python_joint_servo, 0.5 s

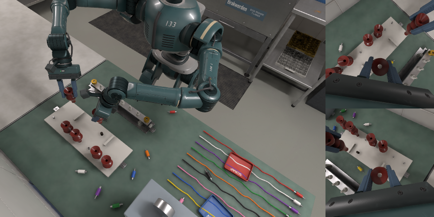R joints 101 37 -100 90 -85 57 6, 579 -103 156, 35 36 -87, 72 -69 0, 36. L joints 90 31 -84 85 -89 66 -3, 574 55 157, 28 -42 -86, -84 -55 0, 35. Torso joints 379. Base. Camera 780 478 834, -49 -29 -82, -61 78 9
right.servo_j([1.761, 0.649, -1.743, 1.566, -1.475, 0.997, 0.112])
right.gripper.move(0.036)
left.servo_j([1.563, 0.545, -1.458, 1.491, -1.560, 1.153, -0.052])
left.gripper.move(0.035)
torso.move(0.379)
base.move(0.000, 0.000, 0.000)

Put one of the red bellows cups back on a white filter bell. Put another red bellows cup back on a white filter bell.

right.servo_j([1.831, 0.864, -1.731, 2.028, -1.545, 1.029, 0.294])
right.gripper.move(0.000)
left.servo_j([1.606, 0.675, -1.470, 1.933, -1.597, 1.161, 0.203])
left.gripper.move(0.001)
torso.move(0.380)
